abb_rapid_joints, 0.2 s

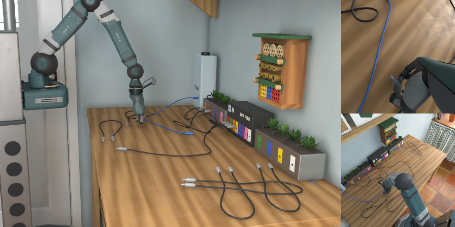R joints 18 31 123 24 90, 468 -99 24, 22 56 -80, -23 -76 -60, 0, tips 17 36 105, 19 58 107, 6 44 63. Torso joints 649. Base. Camera -168 -1844 479, 40 89 -22, 91 -41 2
MoveAbsJ [18.3,31.5,123.0,23.5,90.1], vmax, fine, tool0;
g_MoveTo 0.4;
Set_thumb [17.4,35.5,105.4];
Set_index [18.9,57.5,107.0];
Set_middle [6.3,44.4,63.0];
Set_torso [648.7];
Set_base [0.0,0.0,0.0];

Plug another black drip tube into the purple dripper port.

MoveAbsJ [18.8,30.5,127.1,12.7,75.0], vmax, fine, tool0;
g_MoveTo 0.2;
Set_thumb [18.6,44.3,100.9];
Set_index [20.1,48.7,102.4];
Set_middle [6.3,44.0,63.1];
